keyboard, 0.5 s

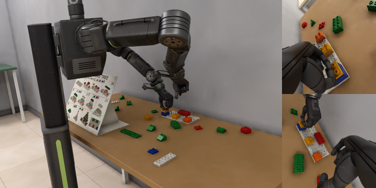R 148 346 1207, 0 100 0, 38 0 92, 28, tips 13 11 91, 13 67 91, 6 36 63, -9 34 55, -18 33 50. L 99 470 1412, 0 100 0, -64 0 77, 0, tips 15 -29 91, 16 -42 91, 5 -36 62, -8 -34 55, -18 -33 50. Base. Camera 506, -2 25 97, 100 8 0

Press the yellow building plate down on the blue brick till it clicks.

L> f7 thumb -1 -3 0
